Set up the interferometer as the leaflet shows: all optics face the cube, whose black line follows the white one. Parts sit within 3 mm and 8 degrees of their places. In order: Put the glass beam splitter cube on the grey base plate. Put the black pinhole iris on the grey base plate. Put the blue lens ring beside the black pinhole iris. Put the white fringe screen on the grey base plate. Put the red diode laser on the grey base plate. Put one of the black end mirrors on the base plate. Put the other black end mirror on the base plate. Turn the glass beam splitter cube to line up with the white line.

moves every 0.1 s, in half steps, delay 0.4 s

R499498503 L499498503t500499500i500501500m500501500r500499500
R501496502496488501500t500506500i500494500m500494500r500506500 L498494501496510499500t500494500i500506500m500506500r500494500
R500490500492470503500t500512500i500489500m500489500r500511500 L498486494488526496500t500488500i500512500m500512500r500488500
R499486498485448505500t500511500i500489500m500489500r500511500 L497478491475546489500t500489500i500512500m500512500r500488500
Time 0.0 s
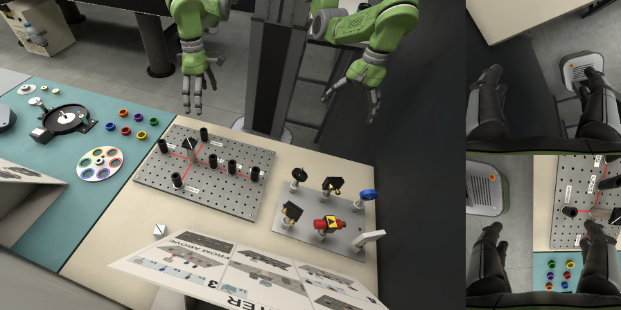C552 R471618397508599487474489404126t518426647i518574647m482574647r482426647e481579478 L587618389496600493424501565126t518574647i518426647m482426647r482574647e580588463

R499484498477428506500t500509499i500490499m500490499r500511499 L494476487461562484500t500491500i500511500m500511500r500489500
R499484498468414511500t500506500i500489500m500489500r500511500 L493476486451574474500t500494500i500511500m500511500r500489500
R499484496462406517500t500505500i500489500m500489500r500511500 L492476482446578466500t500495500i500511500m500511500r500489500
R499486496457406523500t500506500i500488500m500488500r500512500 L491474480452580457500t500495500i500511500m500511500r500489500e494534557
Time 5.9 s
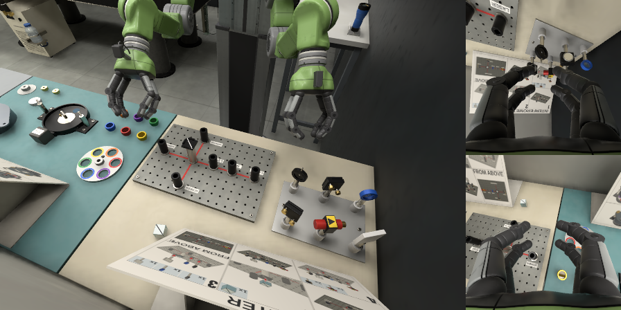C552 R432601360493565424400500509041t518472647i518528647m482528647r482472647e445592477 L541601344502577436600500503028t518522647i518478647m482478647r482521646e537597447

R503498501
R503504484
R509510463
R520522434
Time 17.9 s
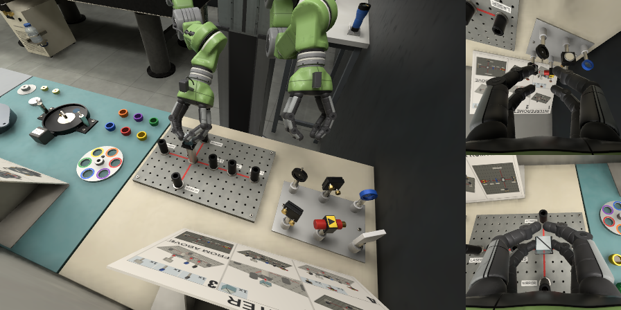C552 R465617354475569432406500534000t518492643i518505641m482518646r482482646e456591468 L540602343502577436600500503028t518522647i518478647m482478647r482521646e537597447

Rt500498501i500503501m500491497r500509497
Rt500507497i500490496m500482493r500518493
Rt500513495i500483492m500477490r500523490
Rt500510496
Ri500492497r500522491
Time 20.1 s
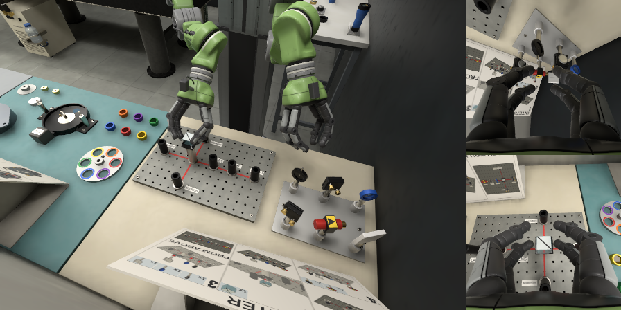C552 R465617354475569432406500534042t518470646i518528647m482529647r482471647e456591467 L541605337525577441592500539028t518522647i518478647m482478647r482521646e535597438

R454456526504508499500 L499524503
R426454538504510499500 L499514504
R404456548506514498500e477500519
R393458551507516496500e477508512 Le499498498
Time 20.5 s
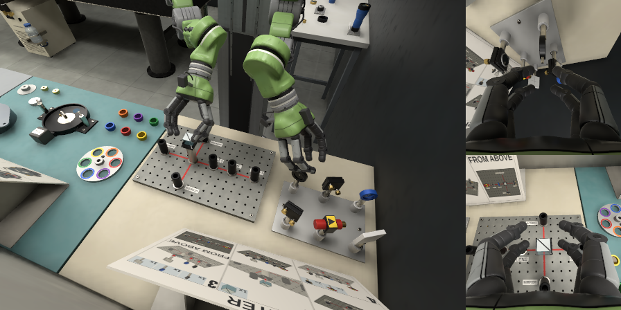C552 R464612354475569432406500534050t518467647i518533647m482534647r482466647e456590467 L542612329548577458566500576028t518522647i518478647m482478647r482521646e530595424

R390460550508518497500e477508508
R390462550508518497500e478504503 Le500498500
R389466553508518497500e477504500 Le500498500
R389466553506518498500e477496500
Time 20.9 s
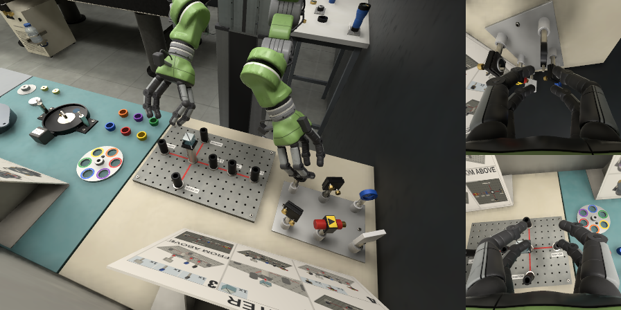C552 R450603361472571436409500540050t518467647i518533647m482533647r482467647e452588471 L542616329550577460563500578028t518522647i518478647m482478647r482521646e529596424

R391468552506518498500
R397472550506518498500
R411480543506516498500
R434490531506512498500
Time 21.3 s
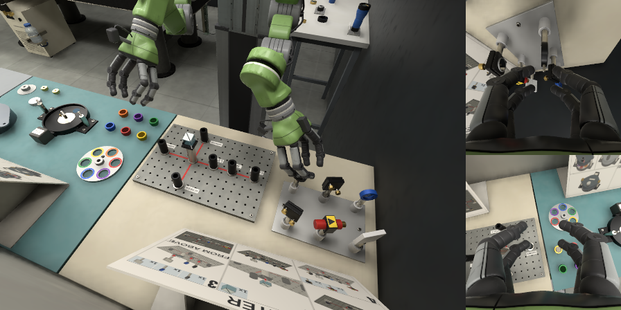C552 R426595372467575443414501551050t518467647i518533647m482533647r482467647e447590473 L542616329550577460563500577028t518522647i518478647m482478647r482521646e529596424

R458496521
R480500511
hold
R501498504500502500500
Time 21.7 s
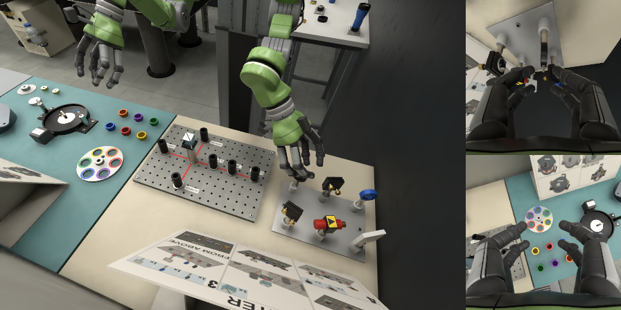C552 R404589382462578450421501561050t518467647i518533647m482533647r482467647e442587473 L542616329550577459563500577028t518522647i518478647m482478647r482521646e529596424

hold
hold
L501512502t500496500i500504500m500504500r500496500
L501522502t500495500i500505500m500505500r500495500
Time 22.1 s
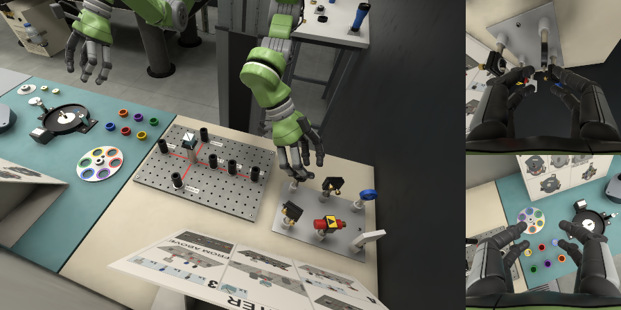C552 R398589384461579452422500563050t518467647i518533647m482533647r482467647e441586473 L542616329550577459563500577028t518522647i518478647m482478647r482521646e529596424

L503516501t500495500
Lt500495500i500505500m500505500r500495500
Lt500495500i500505500m500505500r500495500
Lt500495500i500505500m500505500r500495500
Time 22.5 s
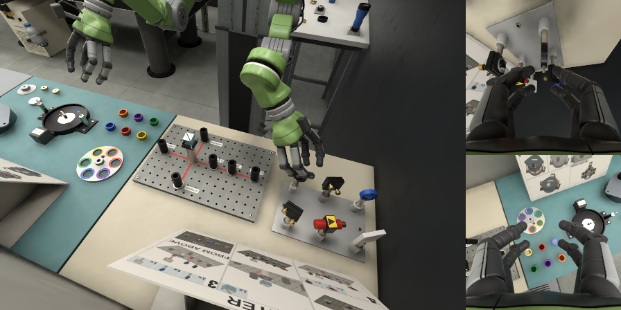C552 R398589385461579452423500563050t518467647i518533647m482533647r482467647e441586473 L542617329550577460563500577027t518521647i518479647m482479647r482521646e530596424

Lt500495500i500505500m500505500r500495500
Lt500495500i500505500m500505500r500495500
Lt500499500i500501500m500505500r500495500
Lm500505500r500495500
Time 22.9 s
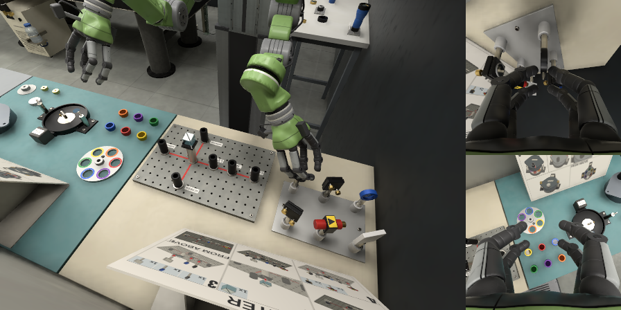C552 R398589385461579452423500563050t518467647i518533647m482533647r482467647e441586473 L542619329550577459563500577014t518514647i518485647m482485647r482515647e530597424

Lt500501499i500500499m500505500r500495500
Lt500495498i500506498m500504498r500496498
Lt500489496i500515494m500512494r500488494
Lt500484493i500523490m500519489r500481489
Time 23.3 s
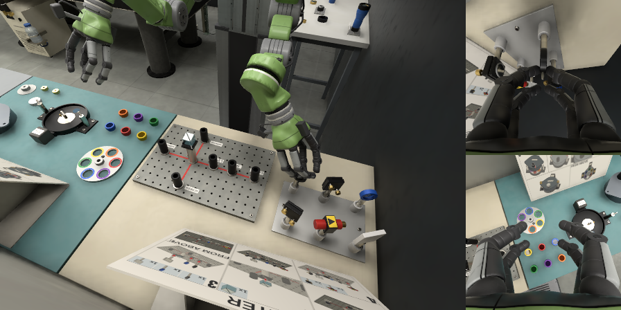C552 R398589385461579452423500563050t518467647i518533647m482533647r482467647e441586473 L542619329550577459563500577007t518511647i518487647m482490647r482509647e530597424

Lt500483492i500524488m500520488r500480488
Lm500520489
hold
L499494503
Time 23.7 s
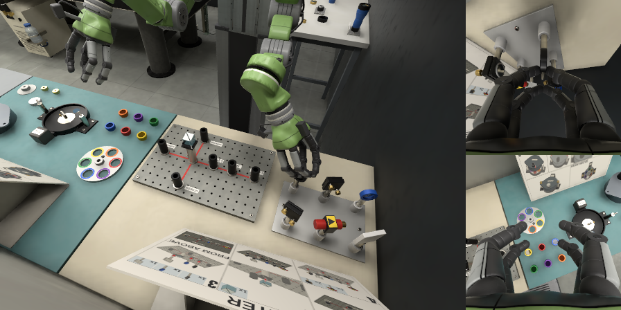C552 R398589385461579452423500563050t518467647i518533647m482533647r482467647e441586473 L542619329550577459563500577005t518510646i518489646m482494645r482505645e530597424

L499476503
L499456503
L495446504498504501500
L486444507498512501500
L465450514500528500500
L444456521500544500500
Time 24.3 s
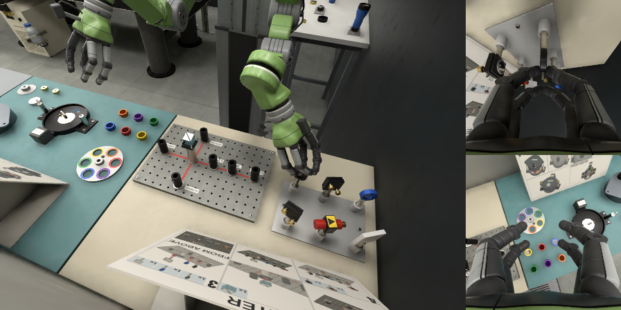C552 R398589385461579452423500563050t518467647i518533647m482533647r482467647e441586473 L542616329550577459563500577004t518509646i518489646m482495645r482505645e530596424

L431464526500556500500
L422468527500562500500
L421470527500564500500
L419474528500564500500
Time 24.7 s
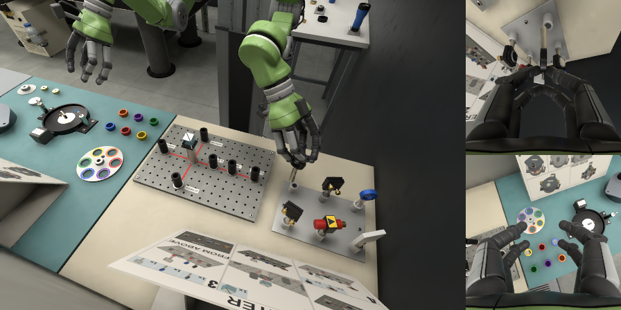C552 R398589384461579452423500563050t518467647i518533647m482533647r482467647e441586473 L536605330543577452575500567004t518509646i518489646m482495645r482505645e529593425

L418480526500564500500e505498521
L420484525500564500500e506496517
L426490525501560502500e504498511
R501500502 L434498525501554502500e502502506
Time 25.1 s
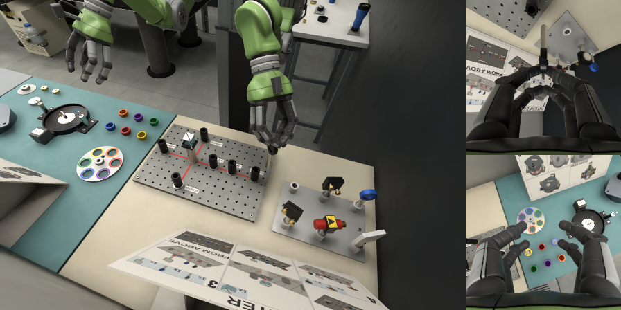C552 R398589385461579452423500563050t518467647i518533647m482533647r482467647e441586473 L519598335517576437597500526004t518509646i518489646m482495645r482505645e530594433

L453508518500538500500e501506504
L472518512501522502500e503508508
L487520506501510502500
L499514503500504500500
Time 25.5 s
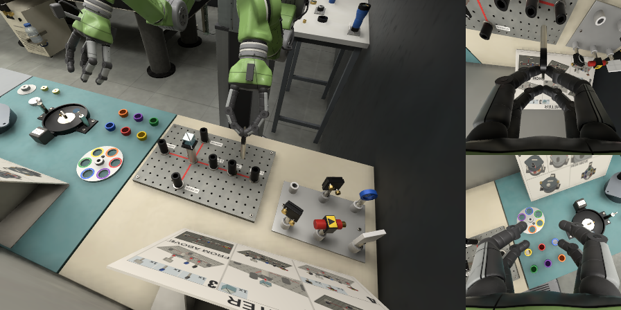C552 R398589385461579452423500563050t518467647i518533647m482533647r482467647e441586473 L501595340488576437598500481004t518509646i518489646m482495645r482505645e531594437

L501512502
L501510502
L501508502
L501508502
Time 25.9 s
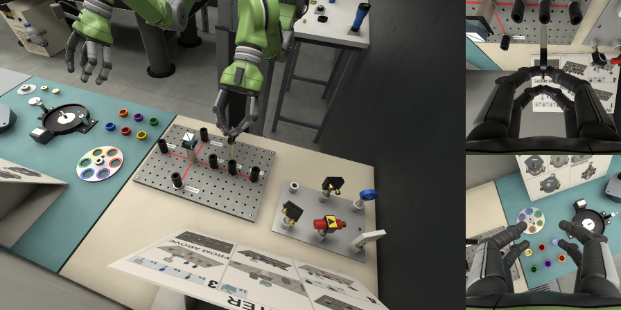C552 R398589384461579452423500563050t518467647i518533647m482533647r482467647e441586473 L495599342479576439594500467004t518509646i518489646m482495645r482505645e532595439

L501508502
L501504504
L501502504
hold
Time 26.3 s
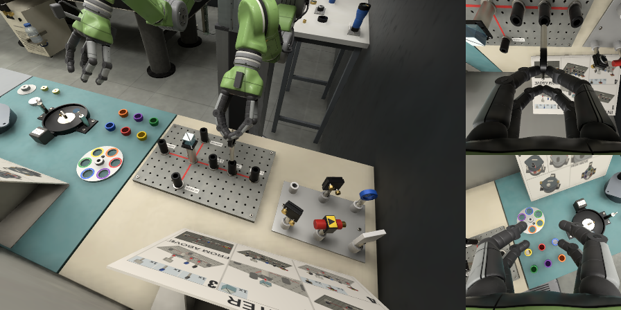C552 R398589385461579452423500563050t518467647i518533647m482533647r482467647e441586473 L495601342478576439594500466004t518509646i518489646m482495645r482505645e532596440

L501498502
hold
hold
L503500501
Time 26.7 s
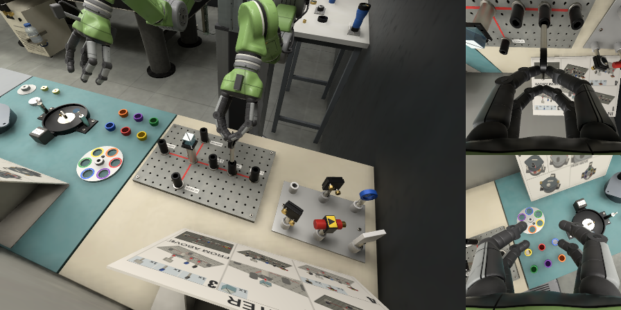C552 R398589385461579452423500563050t518467647i518533647m482533647r482467647e441586473 L495603342478576439594500466004t518509646i518489646m482495645r482505645e532597440

L503502501
L503506503
L501508504
L501508502
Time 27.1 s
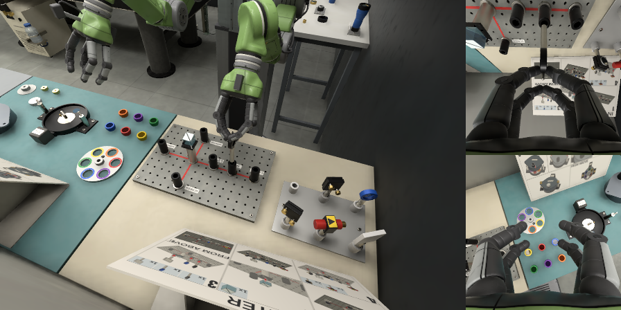C552 R398589384461579452423500563050t518467647i518533647m482533647r482467647e441586473 L495603342478576439594500466004t518509646i518489646m482495645r482505645e532597440

L501508502
L501510502
L501510502
L501508502503500501500
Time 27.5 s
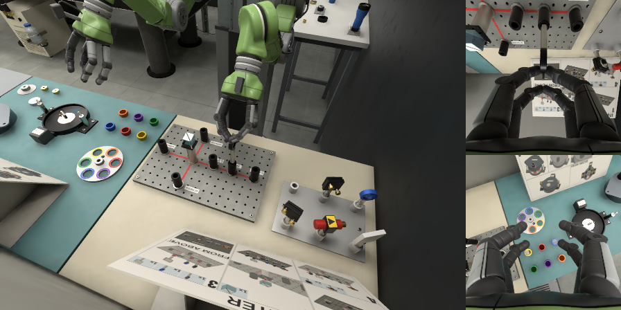C552 R398589385461579452423500563050t518467647i518533647m482533647r482467647e441586473 L495604342479577439594500466004t518509646i518489646m482495645r482505645e533598441

L501508502
L500508500
L500508500
L500508500502500499500
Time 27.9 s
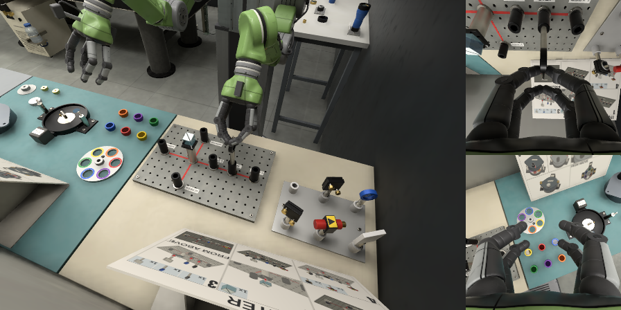C552 R398589385461579452423500563050t518467647i518533647m482533647r482467647e441586473 L495607342478577439594500466004t518509646i518489646m482495645r482505645e533599442

L499510503
L501510502
L501508502
L501508502
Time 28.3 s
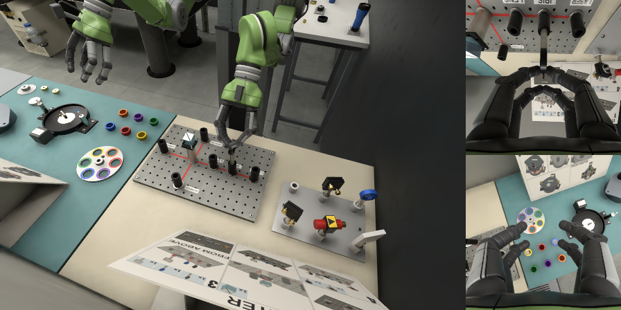C552 R398589385461579452423500563050t518467647i518533647m482533647r482467647e441586473 L495609342478577440594501466004t518509646i518489646m482495645r482505645e533599442

L501508502
L501508502
L501508502
L501510502
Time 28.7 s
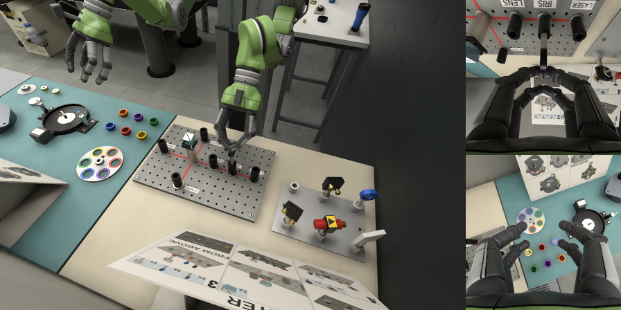C552 R398589385461579452423500563050t518467647i518533647m482533647r482467647e441586473 L495611342478578441594501466004t518509646i518489646m482495645r482505645e533600442

L501508502
hold
hold
Lt500492496i500512495m500510495r500490495
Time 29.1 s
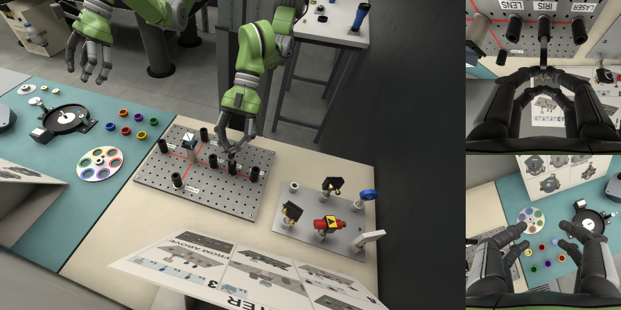C552 R398589385461579452423500563050t518467647i518533647m482533647r482467647e441586473 L495614342478578441594501466004t518509646i518489646m482495645r482505645e533601442

Lt501500500i500501500m500501500r500499500
Lt500501500i500499500m500499500r500501500
Lt500501500i500498500m500499500r500501500
L501498502t500502499m500498499r500502499
L501494502t500502500i500498500m500498500r500502500
L501476502t500508500i500492500m500490501r500510501
L506458500500498500500t500510500i500490500m500486501r500514501
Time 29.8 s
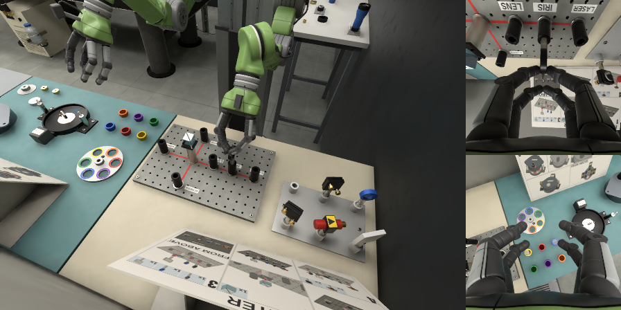C552 R398589385461579452423500563050t518467647i518533647m482533647r482467647e441586473 L495615342478578441594501466008t519511647i518487647m482493646r482507646e533601443

L525454493500484500500i500492500r500513501
L550456485500468500500
L578464475499452498500
L599476468499440498500m500498500
L607484468497434499500
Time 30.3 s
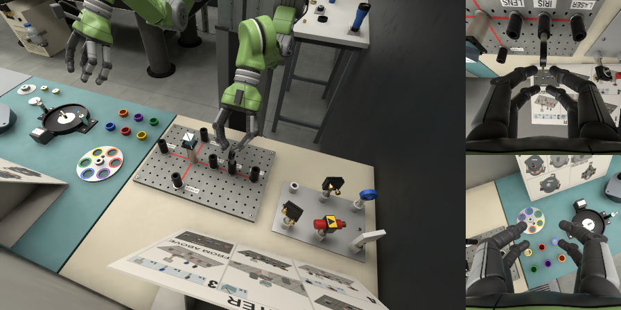C552 R398589384461579452423500563050t518467647i518533647m482533647r482467647e441586473 L496610342479578441594501467021t519518647i518481647m482485646r482515646e533600441

Re500502500 L609490467497432499500e498482469
L611494466497430499500
L609498467499430498500
L609504467499430498500
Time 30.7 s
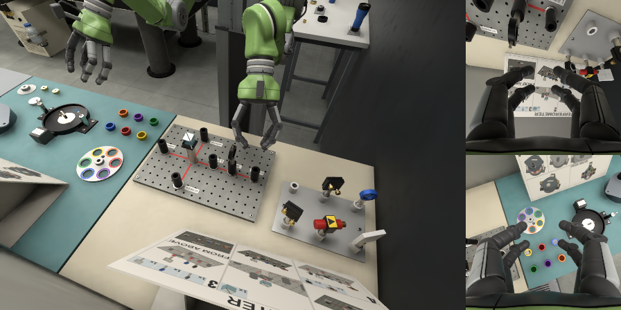C552 R398589385461579452423500563050t518467647i518533647m482533647r482467647e441586473 L512602336499578437600500500030t519523646i518477647m482478646r482522647e532597437

L610504464499430498500
L609510467499432498500
L609514467500432500500
L607518468500432500500
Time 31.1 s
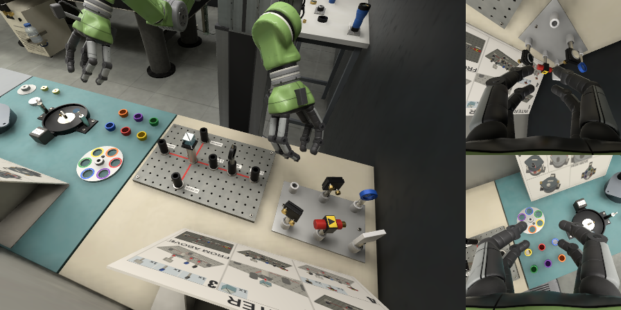C552 R398589385461579452423500563050t518467647i518533647m482533647r482467647e441587473 L537601329531577444587501549030t519523646i518477647m482477646r482523647e532593428

L603524469499434498500
L588532474499444498500
L569538480499458498500
L539542491499476498500
